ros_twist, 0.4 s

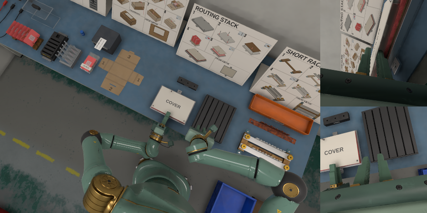R 457 25 172, 54 3 -84, 4 -100 0, 17. L 465 195 42, 100 4 -5, -5 0 -100, 13. Base. Camera 290 151 1101, 18 9 -98, 49 -87 0

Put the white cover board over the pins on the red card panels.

right_twist: {linear: {x: 0.000, y: 0.000, z: 0.000}, angular: {x: 0.00, y: 0.00, z: 0.00}}
right_gripper: {position: 0.017}
left_twist: {linear: {x: -0.023, y: -0.003, z: 0.002}, angular: {x: 0.00, y: 0.00, z: 0.00}}
left_gripper: {position: 0.008}
cmd_vel: {linear: {x: 0.000, y: 0.000}, angular: {z: 0.000}}
